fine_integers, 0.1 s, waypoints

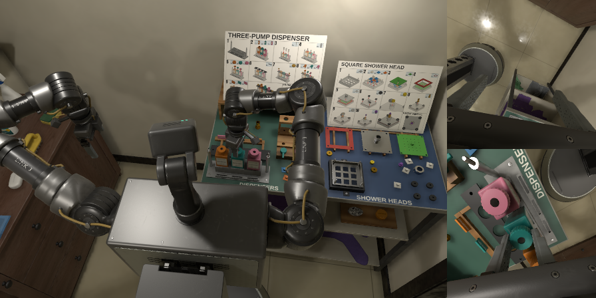R 499 -66 993, 0 0 -100, -94 35 0, 34. L 380 420 1166, 0 0 -100, 99 16 0, 110. Base. Camera -260 -150 2057, 58 11 -81, 11 -99 -6
49906,-6566,99327,-17847,25794,-8,3441,38039,42020,116620,20409,23880,26,11000,0,0,0

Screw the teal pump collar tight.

49890,-6573,99316,-17777,25834,-6,4646,38010,42043,116624,20458,23808,-13,11000,-13,0,0
